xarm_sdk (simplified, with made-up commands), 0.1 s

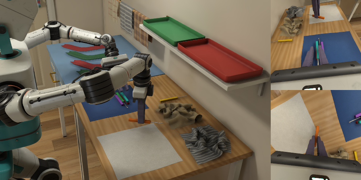R 520 -208 828, 1 0 -100, 55 83 0, 10. L 540 45 835, 4 -73 -68, -100 -5 0, 19. Base. Camera 96 -1138 1554, 34 80 -50, 92 -39 0
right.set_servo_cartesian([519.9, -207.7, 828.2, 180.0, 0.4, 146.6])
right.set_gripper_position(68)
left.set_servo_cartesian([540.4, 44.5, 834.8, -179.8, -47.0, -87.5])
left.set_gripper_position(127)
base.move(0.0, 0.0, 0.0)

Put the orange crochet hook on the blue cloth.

right.set_servo_cartesian([516.9, -217.3, 830.2, 180.0, 0.4, 138.1])
right.set_gripper_position(48)
left.set_servo_cartesian([549.1, 39.1, 834.9, -180.0, -46.4, -79.8])
left.set_gripper_position(147)
base.move(-0.1, 0.0, 0.0)
